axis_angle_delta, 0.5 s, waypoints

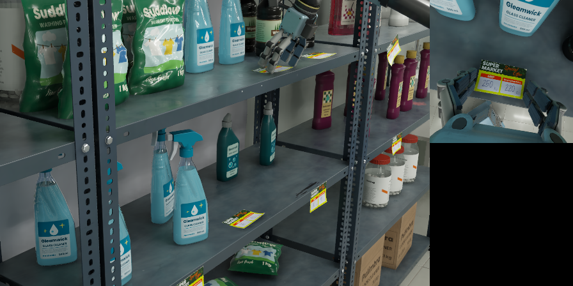R 622 476 1267, 28 32 -91, 73 -69 -1, 107. Camera -942 878 1571, 94 -14 -31, -14 -99 2

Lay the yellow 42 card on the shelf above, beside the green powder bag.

position: -0.3 -0.3 0.0; rotation: -0.16 -0.40 0.90 0.3; gripper: 12.0
